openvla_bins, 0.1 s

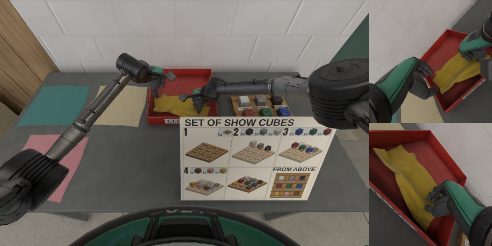R 60 -64 779, 3 62 78, -26 -75 61, 11, tips 15 34 125, 21 60 126, 4 60 125, -13 60 122, -28 62 109. L -100 -130 676, 0 53 85, -24 83 -51, 41, tips 15 -19 124, 21 -75 125, 4 -75 125, -13 -75 122, -28 -78 109. Base. Head 0 54. Camera 620, 0 -58 -82

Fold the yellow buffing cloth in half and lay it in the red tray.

128 128 128 128 128 128 28 128 128 128 128 128 128 128 128 128 128 128 128 128 128 128 128 128 128 128 128 128 110 128 128 128 128 128 128 128 128 128 128 128 128 128 128 128 128 128 128 128 128
